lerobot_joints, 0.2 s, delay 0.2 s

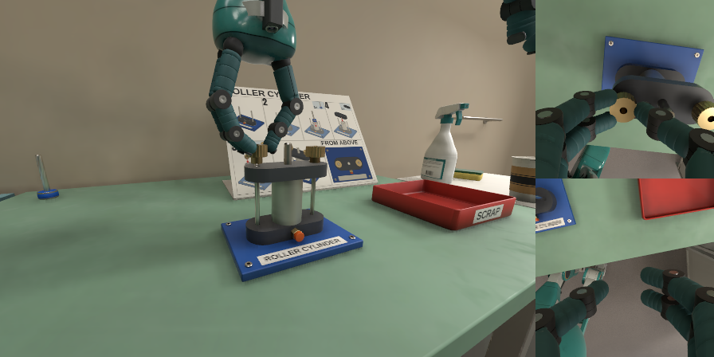R joints 125 86 -68 116 119 -103 138, 400 -239 237, 1 1 -100, 26 -96 -1, 29, tips 0 -24 146, 12 22 146, -12 22 146. L joints 126 48 -79 106 -72 88 24, 426 20 134, 0 1 -100, 48 -88 -1, 15, tips 0 17 145, 12 -15 146, -12 -15 145. Torso joints 410. Base. Head 1 13. Camera 193 2 142, 97 2 -22, 2 -100 0
{"right_j1.pos": 124.9, "right_j2.pos": 86.1, "right_j3.pos": -67.6, "right_j4.pos": 116.3, "right_j5.pos": 119.0, "right_j6.pos": -103.2, "right_j7.pos": 137.9, "right_grip.pos": 23, "right_thumb_x.pos": 0.0, "right_thumb_y.pos": -23.6, "right_thumb_z.pos": 145.6, "right_index_x.pos": 11.5, "right_index_y.pos": 22.3, "right_index_z.pos": 146.4, "right_middle_x.pos": -11.5, "right_middle_y.pos": 22.2, "right_middle_z.pos": 146.4, "left_j1.pos": 126.2, "left_j2.pos": 47.6, "left_j3.pos": -79.5, "left_j4.pos": 106.0, "left_j5.pos": -71.8, "left_j6.pos": 87.7, "left_j7.pos": 23.9, "left_grip.pos": 12, "left_thumb_x.pos": 0.0, "left_thumb_y.pos": 17.0, "left_thumb_z.pos": 144.6, "left_index_x.pos": 11.5, "left_index_y.pos": -14.9, "left_index_z.pos": 145.9, "left_middle_x.pos": -11.5, "left_middle_y.pos": -14.6, "left_middle_z.pos": 145.2, "t1.pos": 410.3, "forward.pos": 0.0, "left.pos": 0.0, "turn_left.pos": 0.0, "pan.pos": 1.4, "tilt.pos": 12.8}

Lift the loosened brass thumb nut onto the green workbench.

{"right_j1.pos": 125.1, "right_j2.pos": 86.0, "right_j3.pos": -67.5, "right_j4.pos": 116.3, "right_j5.pos": 119.0, "right_j6.pos": -103.3, "right_j7.pos": 138.0, "right_grip.pos": 23, "right_thumb_x.pos": 0.0, "right_thumb_y.pos": -23.5, "right_thumb_z.pos": 145.6, "right_index_x.pos": 11.5, "right_index_y.pos": 22.1, "right_index_z.pos": 146.0, "right_middle_x.pos": -11.5, "right_middle_y.pos": 22.1, "right_middle_z.pos": 146.0, "left_j1.pos": 131.6, "left_j2.pos": 48.3, "left_j3.pos": -86.1, "left_j4.pos": 105.9, "left_j5.pos": -68.3, "left_j6.pos": 83.4, "left_j7.pos": 76.4, "left_grip.pos": 0, "left_thumb_x.pos": 0.0, "left_thumb_y.pos": -2.3, "left_thumb_z.pos": 135.7, "left_index_x.pos": 11.5, "left_index_y.pos": -1.0, "left_index_z.pos": 140.5, "left_middle_x.pos": -11.5, "left_middle_y.pos": -3.3, "left_middle_z.pos": 140.8, "t1.pos": 409.5, "forward.pos": 0.0, "left.pos": 0.0, "turn_left.pos": 0.0, "pan.pos": 1.4, "tilt.pos": 12.8}
